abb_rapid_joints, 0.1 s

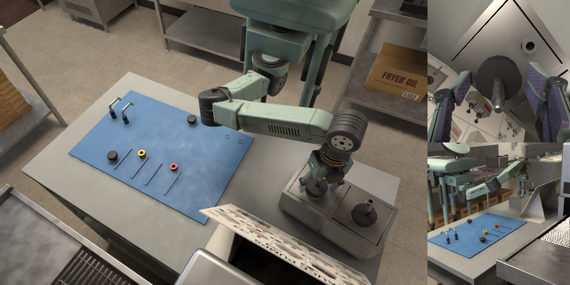R joints 11 111 -69 93 -67 109 -128, 588 305 1054, 0 -1 -100, -62 79 0, 72. Torso joints 616. Base. Camera 1031 275 1774, -49 -33 -81, -50 86 -5
MoveAbsJ [10.9,110.7,-69.0,93.5,-66.5,108.7,-127.6], vmax, fine, tool0;
g_MoveTo 72.0;
Set_torso [615.6];
Set_base [0.0,0.0,0.0];

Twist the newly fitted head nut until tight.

MoveAbsJ [10.9,110.8,-69.0,93.5,-66.4,108.6,-127.2], vmax, fine, tool0;
g_MoveTo 47.1;
Set_base [0.0,0.2,0.0];
